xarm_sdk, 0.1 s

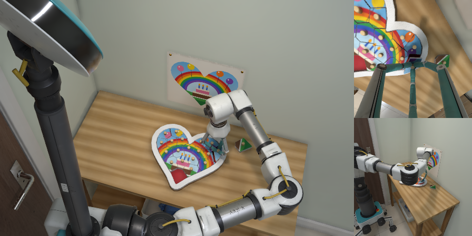R 536 -335 61, 3 -10 -100, 18 -98 10, 8, tips 0 -11 198, 7 4 198, -10 5 198. Base. Camera -310 -299 1472, 56 9 -82, 19 -98 2
arm.set_servo_cartesian([536.0, -335.1, 61.2, 174.3, -0.7, 10.6])
arm.set_gripper_position(37)
arm.move_thumb(0.0, -10.5, 198.2)
arm.move_index(7.4, 4.2, 198.2)
arm.move_middle(-10.2, 5.4, 198.4)
base.move(0.0, 0.0, 0.0)

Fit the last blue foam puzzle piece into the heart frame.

arm.set_servo_cartesian([540.6, -333.4, 47.7, 174.3, -0.6, 9.8])
arm.set_gripper_position(0)
arm.move_thumb(0.0, -4.1, 196.3)
arm.move_index(-1.7, -0.8, 194.6)
arm.move_middle(-0.9, 0.6, 194.9)
base.move(0.0, -0.1, 0.0)
